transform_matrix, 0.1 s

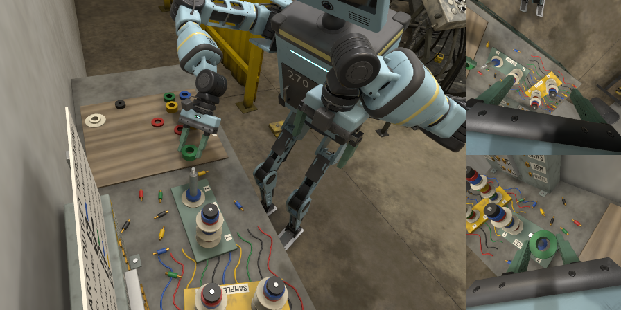R 594 -65 1021, 59 25 -77, 38 -93 -1, 49. L 507 268 1258, 0 0 -100, 0 100 0, 110. Base. Camera 1015 463 1755, -51 -44 -74, -72 69 9
right matrix: 0.712 0.379 0.591 0.594 0.287 -0.925 0.247 -0.065 0.641 -0.006 -0.768 1.021; gripper: 0.049
left matrix: -1.000 0.001 0.001 0.507 0.001 1.000 -0.001 0.268 -0.001 -0.001 -1.000 1.258; gripper: 0.110
base: 0.000 0.000 0.000

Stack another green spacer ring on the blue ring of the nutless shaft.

right matrix: 0.727 0.314 0.611 0.609 0.233 -0.949 0.211 -0.034 0.646 -0.011 -0.763 1.019; gripper: 0.039
left matrix: -1.000 0.001 0.002 0.506 0.001 1.000 -0.002 0.268 -0.002 -0.002 -1.000 1.259
